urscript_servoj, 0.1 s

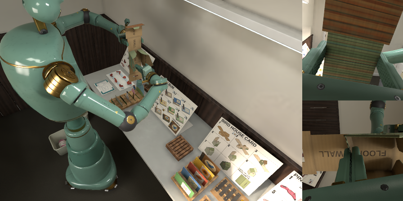R joints 46 36 -47 86 -65 82 -26, 432 -62 1331, -22 97 -4, -22 -1 98, 1. L joints 85 42 -93 102 13 39 50, 440 -10 1464, 0 -98 18, -100 -1 -3, 81. Torso joints 607. Base. Camera 59 -878 1981, 36 59 -72, 89 -46 6
servoj([0.8051, 0.6223, -0.8289, 1.4973, -1.1394, 1.4361, -0.4592]) # right
rq_move(253) # right
servoj([1.4766, 0.7331, -1.6297, 1.7780, 0.2284, 0.6846, 0.8776]) # left
rq_move(68) # left
set_torso([0.607])
set_base([0.000, 0.000, 0.0000])

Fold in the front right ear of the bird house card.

servoj([0.8124, 0.6630, -0.7949, 1.6099, -1.2197, 1.3674, -0.6654]) # right
rq_move(255) # right
servoj([1.4806, 0.7334, -1.6358, 1.7819, 0.2299, 0.6822, 0.8872]) # left
rq_move(91) # left
set_base([0.000, 0.000, 0.0002])
